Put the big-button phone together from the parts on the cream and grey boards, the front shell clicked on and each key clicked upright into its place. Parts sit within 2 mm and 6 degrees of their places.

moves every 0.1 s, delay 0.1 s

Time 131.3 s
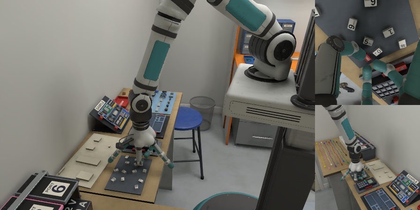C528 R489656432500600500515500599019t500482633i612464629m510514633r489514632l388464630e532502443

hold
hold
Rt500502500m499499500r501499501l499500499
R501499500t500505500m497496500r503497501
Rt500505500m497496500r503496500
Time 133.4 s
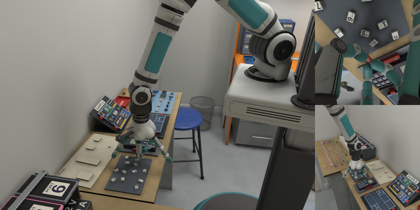C528 R488649435500600500515500599011t500487633i600468639m508511633r492511633l394466636e536497445

R498496558500504500500
R499504552500503500500
R500509536500502500500
R500509517501501500500
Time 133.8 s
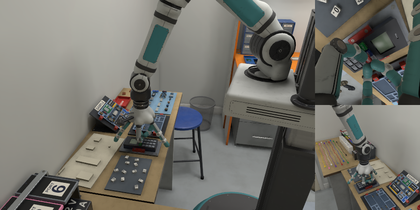C528 R488649458500600499520501598011t500487633i600468639m508511633r492511633l394466636e535496459

R500505505
R501503501
R501502501t500502498m499498499r500499499
Rt500501500m500499500r500499500
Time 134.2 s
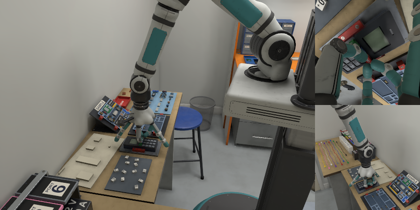C528 R487651459500600500520500598011t500487633i600468639m508511633r492511633l394466636e534497459

Rt500500501m501500500r500500499
Rt500499501m501501500r500501500
Rt500498501
Rm501502500r499501500
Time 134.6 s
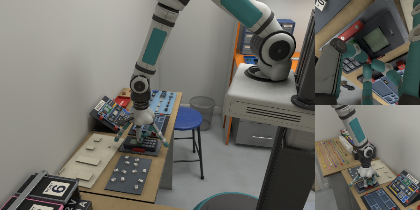C528 R487651459500600500520500598012t500486632i600468639m509512633r492512633l394466636e534497459

Rt500496501m502503500r498503500
Rt500495501m501502500
R502500500t500495501
Rt500495502
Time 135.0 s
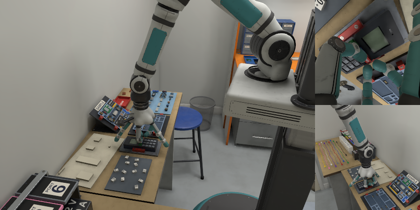C528 R487651459500600500521500598018t500484631i600468639m510514633r490514633l394466636e533497459

R502499499
R501495496
R500491494t500498502
R500493495t500501501i503499497l498499498
